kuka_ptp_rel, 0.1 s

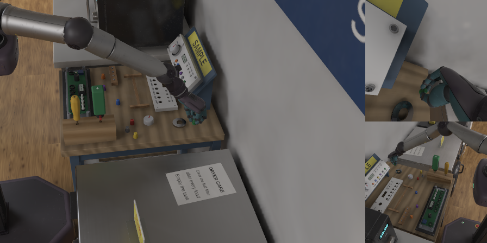R joints 30 90 38 44 97 -26 -127, 768 -213 49, 1 -1 -100, 91 -42 1, 7, tips 15 35 124, 24 56 126, 6 58 126, -10 41 61, -21 40 55. Torso joints 884. Base. Camera 297 -1507 1209, 24 72 -65, 96 -27 5

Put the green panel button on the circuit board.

PTP_REL {A1 -0.28, A2 -3.82, A3 -2.83, A4 7.25, A5 -6.48, A6 0.77, A7 11.54}
GRIP(0.0)
